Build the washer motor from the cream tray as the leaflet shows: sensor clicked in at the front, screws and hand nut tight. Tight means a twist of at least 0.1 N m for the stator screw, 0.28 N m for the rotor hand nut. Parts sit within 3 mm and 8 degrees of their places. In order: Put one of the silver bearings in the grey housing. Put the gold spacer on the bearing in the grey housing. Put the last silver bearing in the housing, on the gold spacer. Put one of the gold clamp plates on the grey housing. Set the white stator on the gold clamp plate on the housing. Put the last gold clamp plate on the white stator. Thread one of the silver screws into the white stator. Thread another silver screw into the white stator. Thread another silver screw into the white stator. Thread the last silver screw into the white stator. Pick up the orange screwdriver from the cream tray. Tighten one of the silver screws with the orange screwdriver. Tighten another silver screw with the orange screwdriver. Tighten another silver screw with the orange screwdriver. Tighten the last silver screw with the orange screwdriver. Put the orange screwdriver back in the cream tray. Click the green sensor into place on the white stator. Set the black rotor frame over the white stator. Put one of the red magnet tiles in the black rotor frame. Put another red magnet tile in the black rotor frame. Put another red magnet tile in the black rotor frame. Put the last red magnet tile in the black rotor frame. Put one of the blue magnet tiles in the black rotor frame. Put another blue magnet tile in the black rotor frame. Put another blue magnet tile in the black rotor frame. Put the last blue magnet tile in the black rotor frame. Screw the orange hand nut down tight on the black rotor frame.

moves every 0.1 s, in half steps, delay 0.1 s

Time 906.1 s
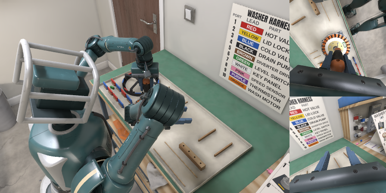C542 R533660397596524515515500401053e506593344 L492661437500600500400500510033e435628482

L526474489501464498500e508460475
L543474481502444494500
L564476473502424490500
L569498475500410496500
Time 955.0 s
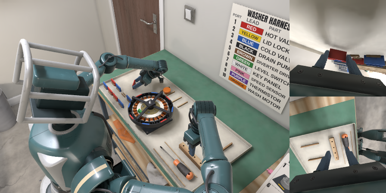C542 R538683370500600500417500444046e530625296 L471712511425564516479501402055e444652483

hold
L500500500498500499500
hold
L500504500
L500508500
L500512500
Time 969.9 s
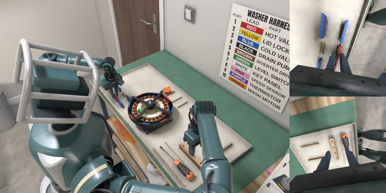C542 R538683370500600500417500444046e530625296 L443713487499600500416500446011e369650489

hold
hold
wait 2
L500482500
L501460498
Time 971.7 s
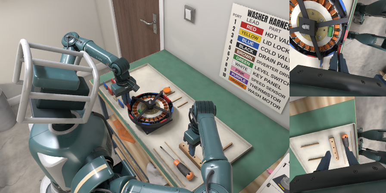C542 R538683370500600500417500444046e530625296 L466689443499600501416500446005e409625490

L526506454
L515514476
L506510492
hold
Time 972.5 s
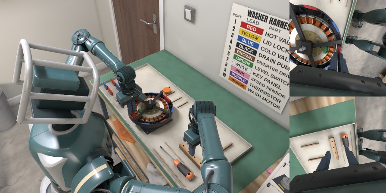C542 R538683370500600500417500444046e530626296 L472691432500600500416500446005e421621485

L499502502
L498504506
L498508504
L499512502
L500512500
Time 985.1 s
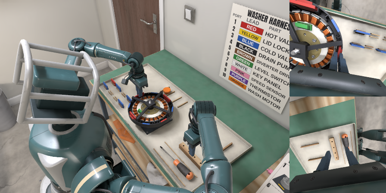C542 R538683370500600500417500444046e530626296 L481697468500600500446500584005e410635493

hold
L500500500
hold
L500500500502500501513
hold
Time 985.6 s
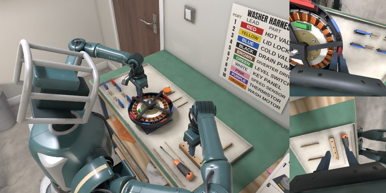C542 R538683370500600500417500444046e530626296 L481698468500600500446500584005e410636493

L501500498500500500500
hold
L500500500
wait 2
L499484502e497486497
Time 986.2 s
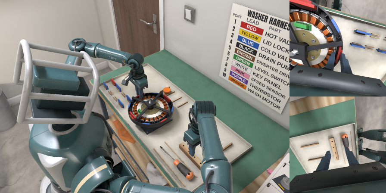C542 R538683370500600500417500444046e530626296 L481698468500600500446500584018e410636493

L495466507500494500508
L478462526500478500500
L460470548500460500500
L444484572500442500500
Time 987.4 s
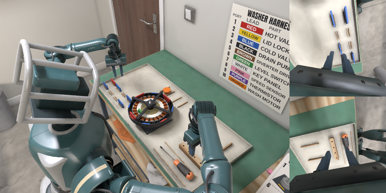C542 R538683370500600500417500444046e530626296 L449691508500600500401500484026e376644491

L453544560500450500500
L470558540500470500500
L485562520502484501500
L495550507
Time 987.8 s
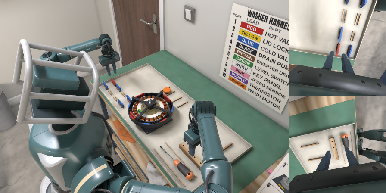C542 R538683370500600500417500444046e530626296 L438699521501600499414500449026e370649490

L499532502
L500516500
hold
hold
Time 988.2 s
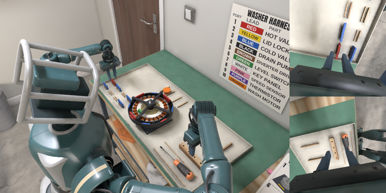C542 R538683370500600500417500444046e530626296 L437706522500600500416500446026e369651490

hold
L500512500
L500526500500498500500
L500530500
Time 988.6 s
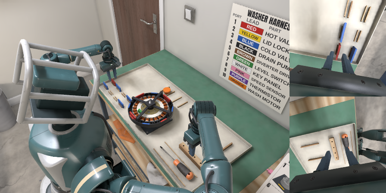C542 R538683370500600500417500444046e530626296 L437708522500600500416500446026e369651490

L499524502
L500514500
L500506500
hold
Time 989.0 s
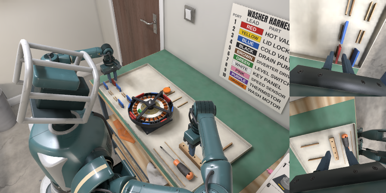C542 R538683370500600500417500444046e530626296 L437713522500600500416500446026e370652490

L500500500500500500474
hold
hold
hold
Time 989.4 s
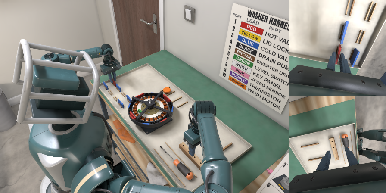C542 R538683370500600500417500444046e530626296 L437713522500600500416500446009e370652490

hold
hold
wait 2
L500482500
L500460500
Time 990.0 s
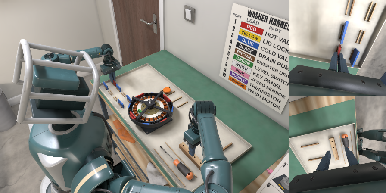C542 R538683370500600500417500444046e530626296 L437712522500600500416500446005e370652490

L503432497498502499500e501486498
L505410493498504499500e504478500
L515394480500508500500
L526394465500516500500
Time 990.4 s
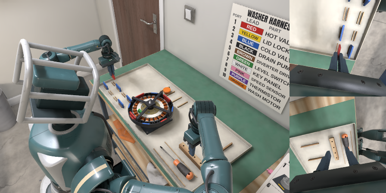C542 R538683370500600500417500444046e530625296 L438696521501600500415500447005e370649490

L541406444499526502500
L555426426499534502500
L568454412500542500500
L571476404499546497500e545464506
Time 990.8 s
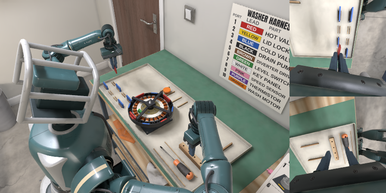C542 R538683370500600500417500444046e530625296 L448678508500600500406500466005e375642491

L573492400498546499500e550460504
L573496400500546500500
L575500399500546500500
L575500399498546499500
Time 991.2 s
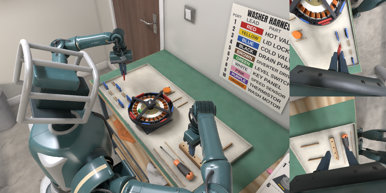C542 R538683370500600500417500444046e530626296 L463676487500600501400500500005e387634492

L575500399499546497500e584464492
L575500399499546497500e587462485
L574500397498548499500
L573500399498546499500
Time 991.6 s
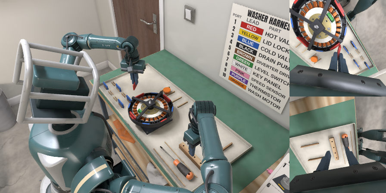C542 R538683370500600500417500444046e530625296 L478676465500600501406500533005e405627491

L575498399498546499500
L575500399499546497500e600482460
L574500401499546497500e597484450
L572502402498546499500e595492445
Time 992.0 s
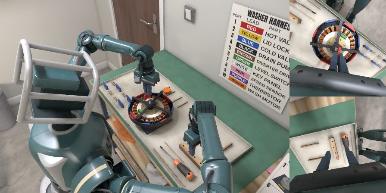C542 R538683370500600500417500444046e530625296 L494676444500600500422500563005e427622484

L563516412498542499500
L553532427501534498500
L536548452501522498500
L522556474499512497500
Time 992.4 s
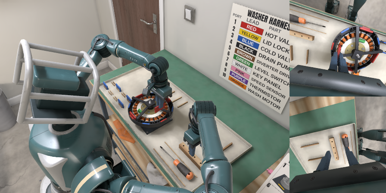C542 R538683370500600500417500444046e530626296 L506681426500600500443500582005e445623473

L508548492
L501534498
L500516500500500500500
hold
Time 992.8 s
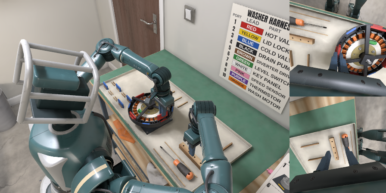C542 R538683370500600500417500444046e530626296 L508690424501600499446501584005e449628472

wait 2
L499500502
L501504503502498501500
L501508503
L501510503
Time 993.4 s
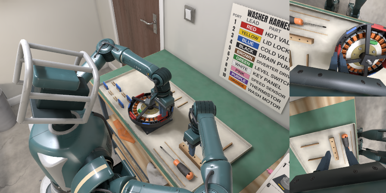C542 R538683370500600500417500444046e530626296 L508691425500600500445500584005e450628472

L500510500
L500510500
L500510500
L500510500
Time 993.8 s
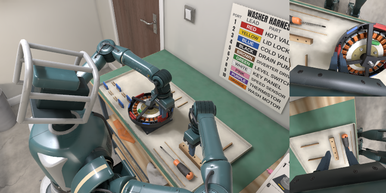C542 R538683370500600500417500444046e530626296 L508693425500600500445500584005e450629472

L500512500
L500512500
L500510500
L500510500
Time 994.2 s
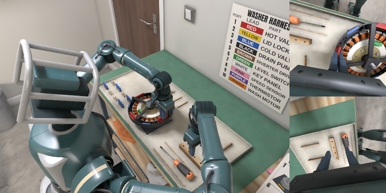C542 R538683370500600500417500444046e530626296 L508695425500600500445500584005e450630472

L500510500
L500510500e503500497
L500508500e502496496
hold
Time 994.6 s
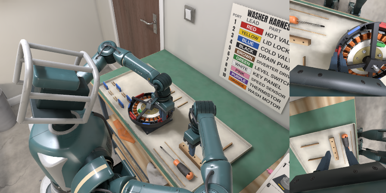C542 R538683370500600500417500444046e530626296 L508697425500600500445500584005e451631472

hold
hold
L500500500500500500513
hold
hold
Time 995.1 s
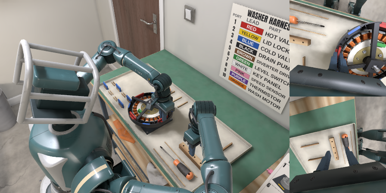C542 R538683370500600500417500444046e530626296 L508698425500600500445500584011e451630472

hold
hold
hold
L498484499
L497464503500498500500
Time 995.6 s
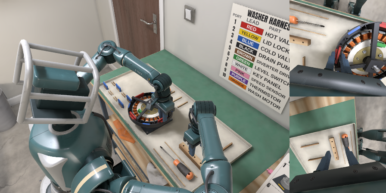C542 R538683370500600500417500444046e530626296 L508697425500600500445500584018e451631472

L491442511500490500500
L480430526500480500508
L458442552500458500500
L440466575500438500500e420474544
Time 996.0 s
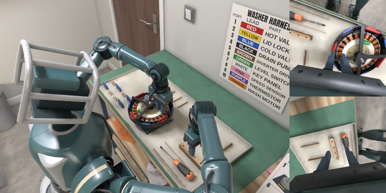C542 R538683370500600500417500444046e530626296 L505685429500600500436500577025e447626473

L429488590500428500500
L426496592499424502500
L425500594501422503500
L425500594501422503500e398506535
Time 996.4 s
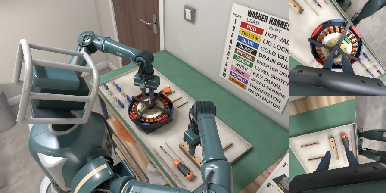C542 R538683370500600500417500444046e530626296 L490682448500600500406500533026e427623484

L425500594500424500500e397510528
L424504592500424500500e399520522
L428520587501428503500e408528517
L438540580501434503500
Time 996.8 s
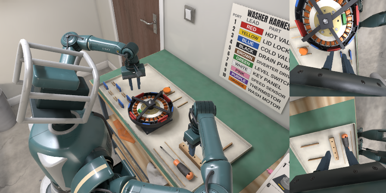C542 R538683370500600500417500444046e530625296 L474683467500600500403500477026e405626490

L453562560502450501500
L468578539502468501500
L482578521502484501500
L493566510500494500500
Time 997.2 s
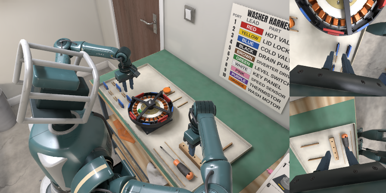C542 R538683370500600500417500444046e530626296 L465697479500600500415500447026e392634493

L498550504500498500500
L500532500
L501514498
L500504500
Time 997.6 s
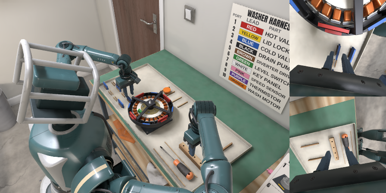C542 R538683370500600500417500444046e530626296 L465706479500600500416500446026e392638494

hold
L500500500
L500502500
L497514501
L494528504e500502500
L496532505
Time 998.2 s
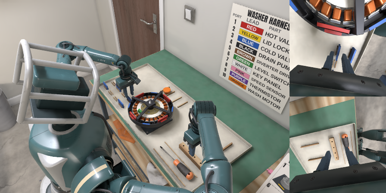C542 R538683370500600500417500444046e530626296 L465707479500600500416500446026e392639494

L498524504
L499514502
L500506500
hold
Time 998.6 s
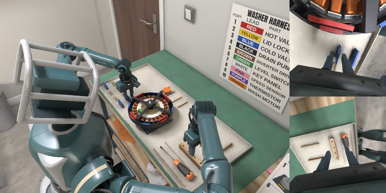C542 R538683370500600500417500444046e530626296 L464713480500600500416500446026e392640494

L500500500500500500474
hold
hold
hold
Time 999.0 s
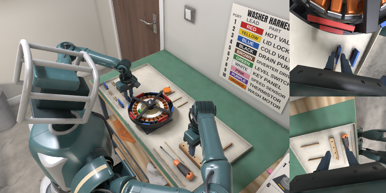C542 R538683370500600500417500444046e530626296 L464713480500600500416500446014e392640494

hold
hold
hold
hold
L500482500
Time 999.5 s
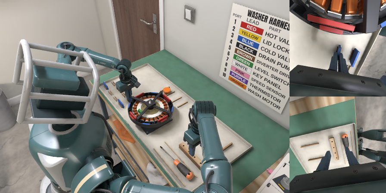C542 R538683370500600500417500444046e530626296 L464713480500600500416500446005e392640494

L500460500
L505430498500498500500
L513410495500492500500
L539400490500476500500e533452490
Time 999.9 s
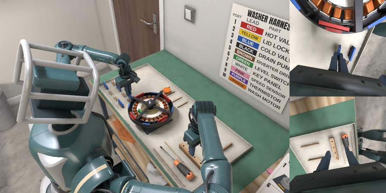C542 R538683370500600500417500444046e530626296 L465702480500600500417500445005e391638494

L563406483500460500500
L590434477500444500500
L604466475500434500500
L604490475500436500500
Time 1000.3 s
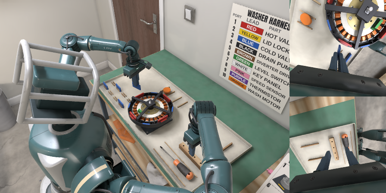C542 R538683370500600500417500444046e530626296 L479686476500600500439500421005e403628491

L593498476501444498500e590478473
L571512482501456498500e567488476
L550522489501466498500
L528528495501480498500
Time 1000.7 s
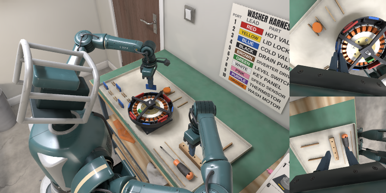C542 R538683370500600500417500444046e530625296 L497686472500600500473500404005e422623486

L512526498
L502518501
L499506502
hold
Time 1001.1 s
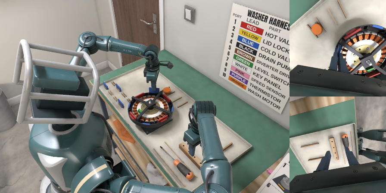C542 R538683370500600500417500444046e530626296 L500691471500600500479500402005e426624485

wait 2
L496502498499498502500
L494504498
L496508498498498499500
L498510499
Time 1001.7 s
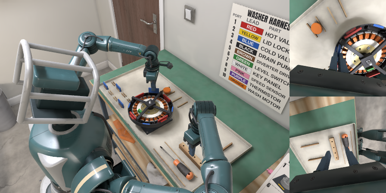C542 R538683370500600500417500444046e530626296 L499691471500600500479500402005e426625485

L500510500500500500500
L500510500
L500510500
L500510500
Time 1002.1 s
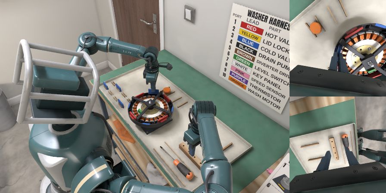C542 R538683370500600500417500444046e530626296 L499693471500600500480500402005e426625485

L500510500
L500510500
L500510500
L500510500
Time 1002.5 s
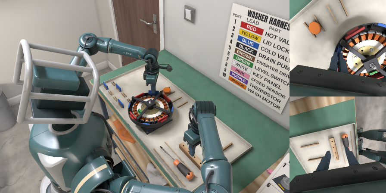C542 R538683370500600500417500444046e530626296 L499696471500600500480500402005e426626486

L500510500
L500510500
hold
hold
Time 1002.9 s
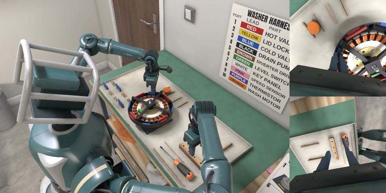C542 R538683370500600500417500444046e530626296 L499698471500600500480500402005e427627486

hold
L500500500500500500513
hold
hold
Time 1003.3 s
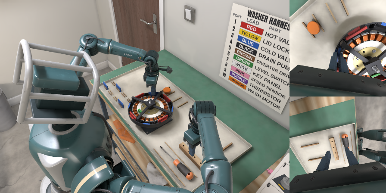C542 R538683370500600500417500444046e530626296 L499698471500600500480500402012e427627486

hold
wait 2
L496484500500502500500
L487468499500506500508
L459468500500520500500
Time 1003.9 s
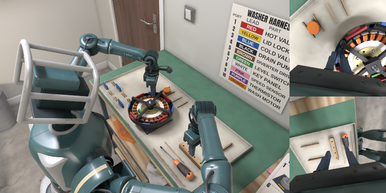C542 R538683370500600500417500444046e530626296 L499697471500600500479500402018e426627486

L428480502500534500500e431494519
L399492507500548500500e406502523
L384498507500556500500
L376500506499560502500
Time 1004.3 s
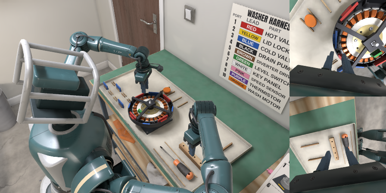C542 R538683370500600500417500444046e530626296 L485692472500600500458500409026e412626489

L378504505499558502500
L392516504499552502500
L410534503499544502500
L440550503501528503500
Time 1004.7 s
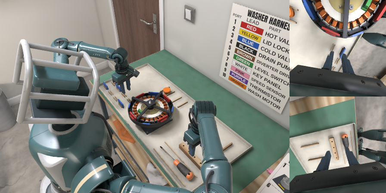C542 R538683370500600500417500444046e530626296 L460693473501600500425500434026e387635492

L469558502501514503500
L487550501
L496534500
L500516500500500500500
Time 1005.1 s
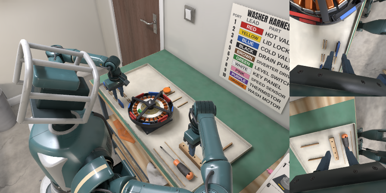C542 R538683370500600500417500444046e530626296 L451704473500600500416500446026e379642492

L500506500
hold
hold
L504514500
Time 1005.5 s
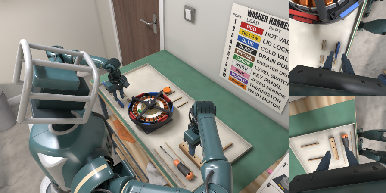C542 R538683370500600500417500444046e530626296 L451706473500600500416500446026e379643492

L508528497501498498500
L505534498
L501528498
L500516500
